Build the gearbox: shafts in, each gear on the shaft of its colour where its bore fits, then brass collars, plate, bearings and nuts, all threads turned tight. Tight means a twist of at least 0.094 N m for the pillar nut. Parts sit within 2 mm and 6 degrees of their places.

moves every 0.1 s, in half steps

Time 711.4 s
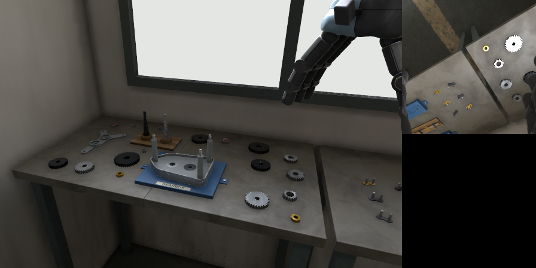C526 R561536357500600500437500577152t500408676i530590678m500590678r470590678e520361333

hold
Ri500503499r500503499
Ri500513494r500513494
Ri500521490r500521490
Ri500528482r500528482
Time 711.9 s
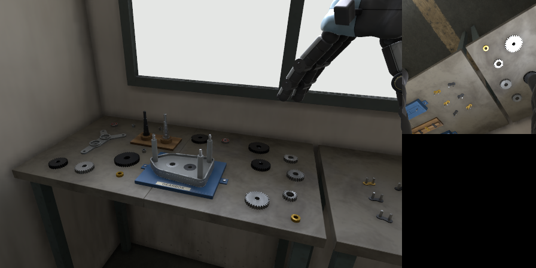C526 R561536357500600500437500577152t500408676i530606671m500590678r470606671e520361333

Ri500521485r500521485
Ri500512490r500512490
hold
Ri500508494r500508494
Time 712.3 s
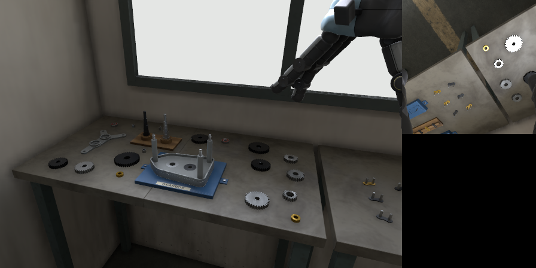C526 R561536357500600500437500577152t500407676i530618663m500590678r470618663e520361333

Ri500507494r500507494
R496502504500502500500t500504500m500497500
R491504513500504500500t500507500m500493500
R483508525500506500500t500510500m500490500
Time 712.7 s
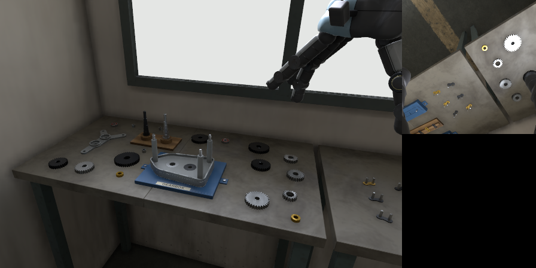C526 R561536358500600500438500578152t500411676i530624657m500587679r470624657e520361334

R473510535500508500500t500511500m500489500
R468512541501510501500t500510499m500489499
R467514545501510501500t500508499m500489499
R465516547501512501500t500507499m500490499
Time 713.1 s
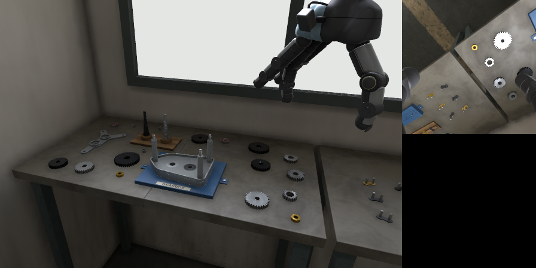C526 R554539367500600501444499583124t500424676i530624657m500571678r470624657e518363340

R464516548501512501500t500506500m500490500
R463514550501512501500t500507500m500489500
R464514548501512501500t500507500m500488500
R465516547503512500500t500508500m500488500
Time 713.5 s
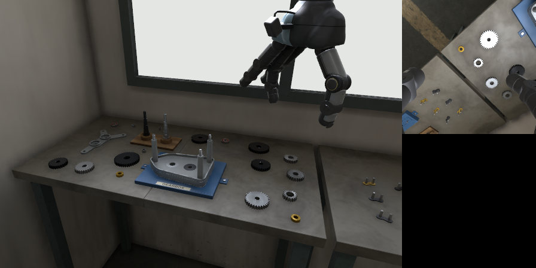C526 R546542378499600502452498587104t500431676i530624657m500558678r470624657e515365349

R465516547503512500500t500509500m500488500
R464516548501512501500t500509500m500488500
R465514550501512501500t500509500m500488500
R465514550500510500500t500509500m500488500
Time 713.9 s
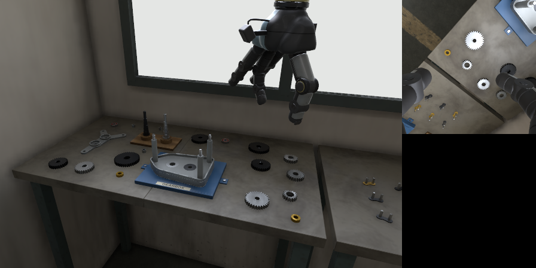C526 R539546388499600503459497591081t500440676i530624657m500544678r470624657e511367357

R464514548503510500500t500509500m500488500
R464516548503512500500t500510500m500488500
R464516548501512501500t500510500m500488500
R464516548501512501500t500510500m500488500
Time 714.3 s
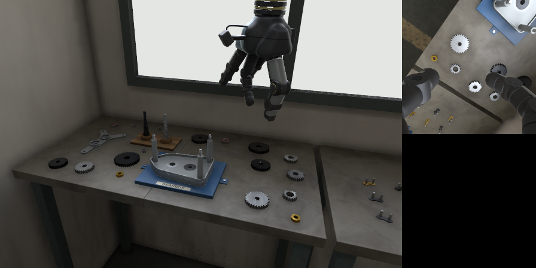C526 R532549397499600504467496594057t500450676i530624657m500530678r470624657e507370365

R463514550501512501500t500511500m500489500
R464514548503512500500t500512500m500495500
R465514547503512500500t500512500m500496500e467514543
R465516547503512500500t500512500e467516543
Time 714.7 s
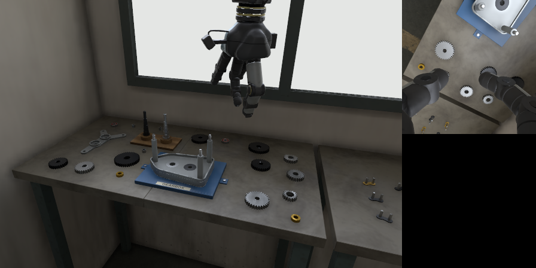C526 R524552407499600505475494597037t500462676i530624657m500523678r470624657e502373373

R464516548500512500500t500512500e469516540
R464516548500510500500m500499500e472516537
R464516548503510500500t500510497i500498501m500484494r500498501e470516535
R464514548503512500500t500501500i500500499m500500501r500500499e469516534
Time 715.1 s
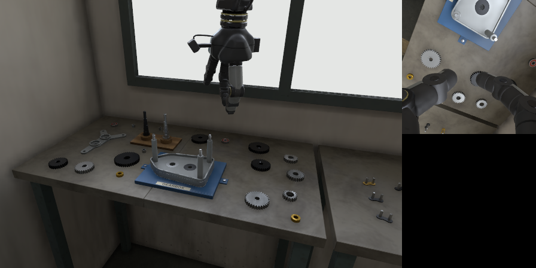C526 R518555416499600506482494598024t500472676i530624658m500519677r470624658e495376381

R464514548503512500500t500503500i500501499m500502501r500501499
R465514550503512500500t500506499i500501500m500497499r500501500
R467516548503512500500t500503501i500501499m500504501r500501499
R465516547501512501500
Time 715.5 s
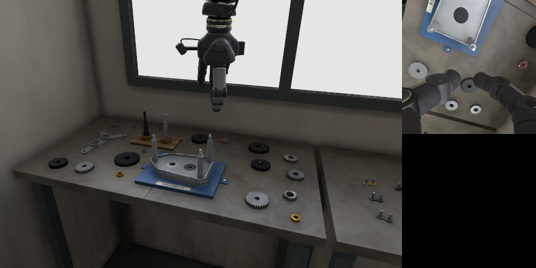C526 R510558427499600507492492599017t500477675i530623658m500517677r470623658e488380388

R464516548500512500500t500499501i500501499r500501499
R464514548501512499500i500503497r500503497
R463514550503512500500i500503497r500503497
R464514548503512500500i500504496r500504496
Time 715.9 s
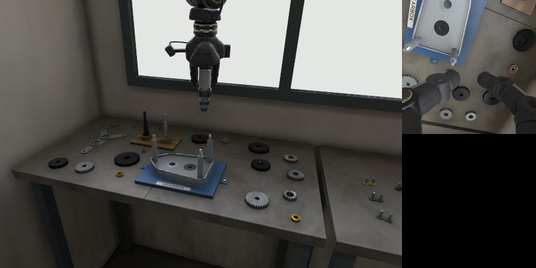C526 R502561437500600508501492600022t500476676i530621661m500521678r470621661e480384395

R465516547503512500500
R465516550503510500500i500505496r500505496
R464516548503512500500i500505496r500505496
R464514548501512499500
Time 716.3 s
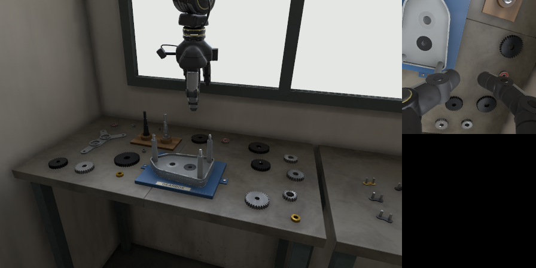C526 R495565447501600509509491599022t500476676i530624657m500521678r470624657e472389401

R464514548501512499500i500501499r500501499
R464514548503512500500i500501499r500501499
R464516548503512500500e450528525
R467514548503512500500
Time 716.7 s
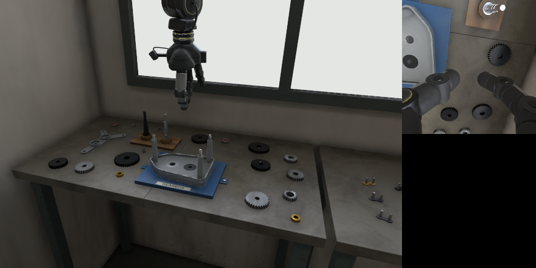C526 R488568457502599510518490598022t500476676i530623658m500521678r470623658e462394406

R463514550501512499500
R464516548501512499500
R465516547503510500500
R468514544503510500500
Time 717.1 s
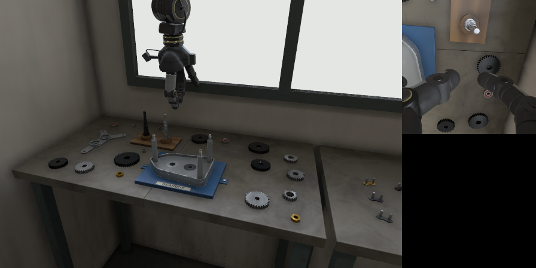C526 R480571467503599511526489596022t500476676i530623658m500521678r470623658e452400411

R472512539501510499500
R477508531501508499500
R483506522
R492502512503502500500
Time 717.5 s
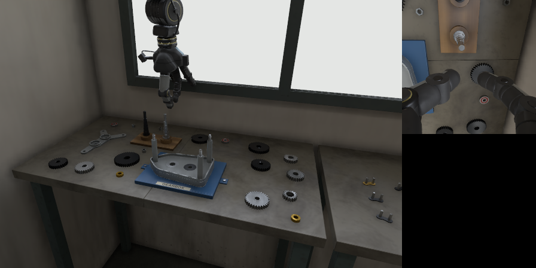C526 R476573473504599511530488595022t500476676i530623658m500521678r470623658e445404413

R496502504
hold
hold
hold
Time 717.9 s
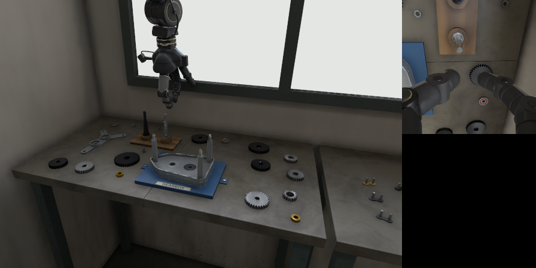C526 R476573473504599512530487594022t500476676i530623658m500521678r470623658e444405413

hold
R499502499
R487518499
R474534498
R469540499
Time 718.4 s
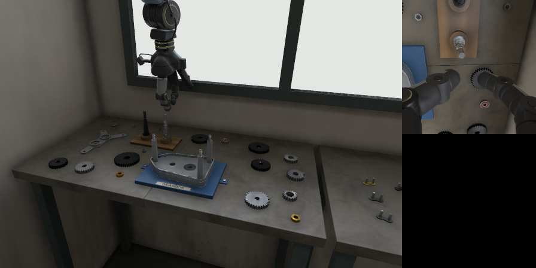C526 R473576473504599512530488594022t500476676i530623658m500521678r470623658e443407414

R474536498
R483532498
R490530499
R494528500
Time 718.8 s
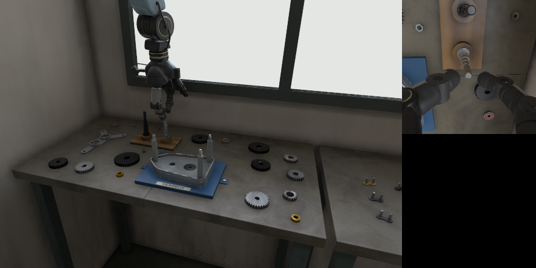C526 R469583473504599512530488594022t500476676i530623658m500521678r470623658e442413416

R497526500
R500516497
hold
hold
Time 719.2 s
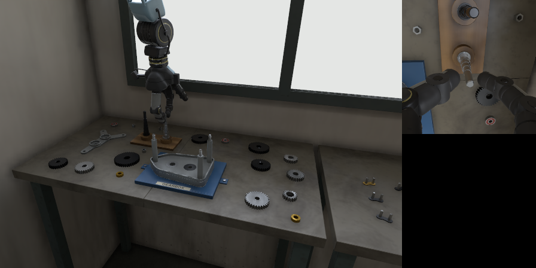C526 R469587473504599512530487594022t500476676i530623658m500521678r470623658e442416417

R500500500t500502500i500501499m500498500r500501499
Rt500506500m500495500
hold
Rt500505500m500495500
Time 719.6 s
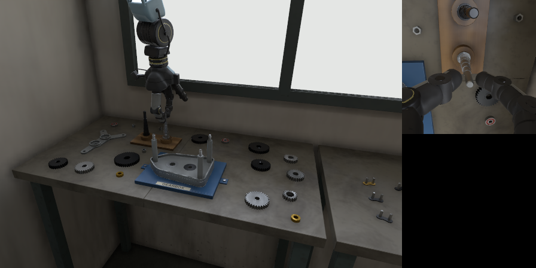C526 R469587473504599512530487594015t500480676i530623659m500518678r470623659e442416417

Rt500506500i500502498m500495500r500502498
Rt500505500m500495500
Rt500505500m500495500
Rt500505498i500502498m500491497r500502498
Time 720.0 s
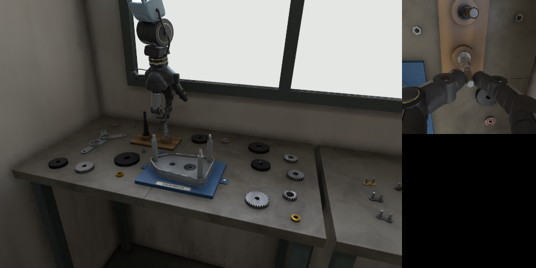C526 R469587473504599512530487594007t500484677i530622659m500514679r470622659e442416417

Rt500517492i500499501m500473486r500499501
Rt500527484i500496504m500458473r500496504
Rt500531482i500492506m500455469r500492506
Ri500491507m500455469r500491507
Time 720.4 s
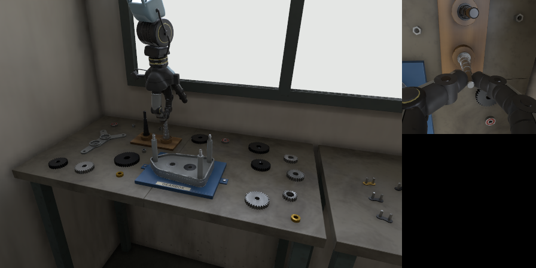C526 R469587473504599512530487594003t500487675i530616664m500512678r470616664e442416417

Ri500492506r500492506
Ri500492505r500492505
Rt500525487i500493505m500460476r500493505
Rt500520490i500492505m500467482r500492505
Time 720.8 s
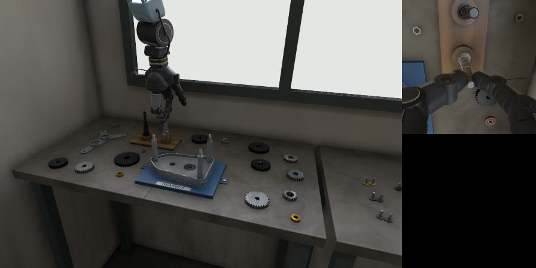C526 R469587473504599512530487594003t500486675i530608670m500513678r470608670e442416417

Rt500515494i500492505m500475488r500492505
Rt500513494i500497502m500477489r500497502
R501496499i500499500r500499500
hold
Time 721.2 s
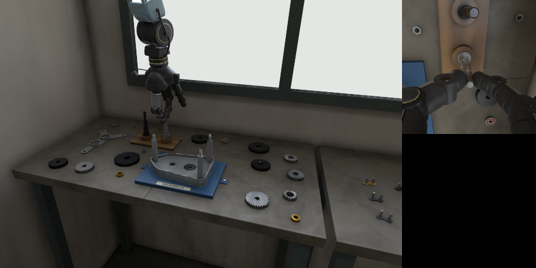C526 R469587473504599512530487594004t500486676i530602674m500513678r470602674e442416417

Rt500515494i500502498r500502498
Ri500499500r500499500
Ri500496502r500496502
hold
R499490499i500495502r500495502
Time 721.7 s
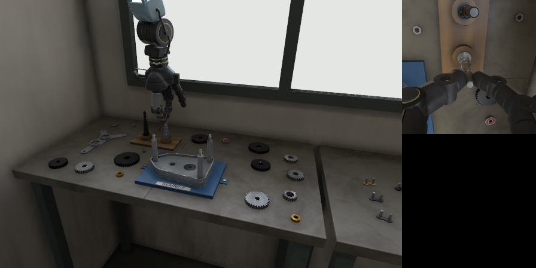C526 R469587473504599512530487594004t500486676i530600674m500513678r470600674e443415417

R500476497
R502464489
R505460474i500497501r500497501e497460489
R509462449t500518492i500498501m500472486r500498501e512450484
